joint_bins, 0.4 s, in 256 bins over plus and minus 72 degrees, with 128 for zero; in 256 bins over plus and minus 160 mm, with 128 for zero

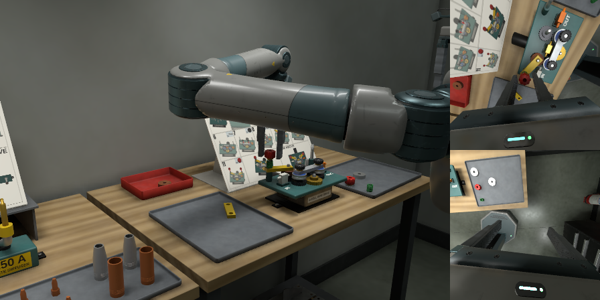R joints 124 63 -88 118 -60 110 -119, 433 -350 321, 0 0 -100, 0 -100 0, 128. L joints 96 47 -85 114 -83 97 -163, 543 233 143, 0 0 -100, -78 -63 0, 41. Torso joints 630. Base. Camera -433 881 499, 85 -44 -29, -46 -89 1

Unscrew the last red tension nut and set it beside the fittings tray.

128 128 128 128 128 128 128 255 128 128 128 128 127 127 128 2 128 128 128 128
